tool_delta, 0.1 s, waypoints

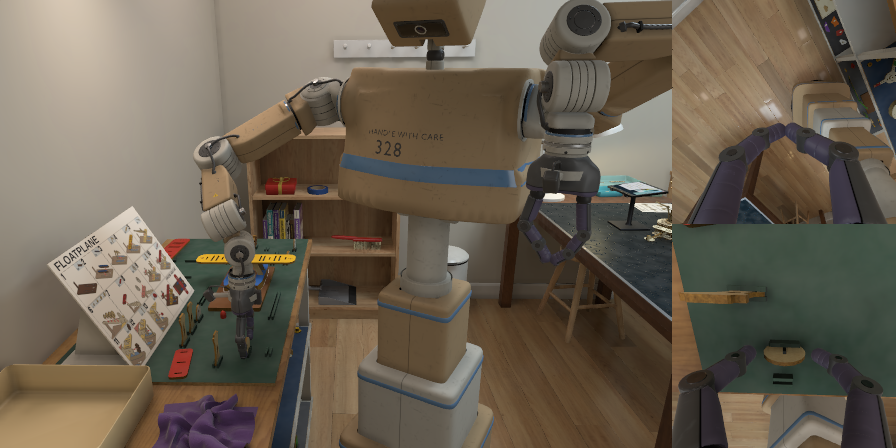R -212 628 1033, 0 100 0, 3 0 100, 59, tips 0 -38 146, 0 37 147. L 310 275 684, 0 100 0, -85 0 52, 0, tips 0 9 145, 0 -5 146. Base. Camera 667, 0 31 95, 100 1 0

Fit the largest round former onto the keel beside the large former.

R500500502501500500498t500502500i500497500 L500499500500500500501t500498499i500504498 B500500500
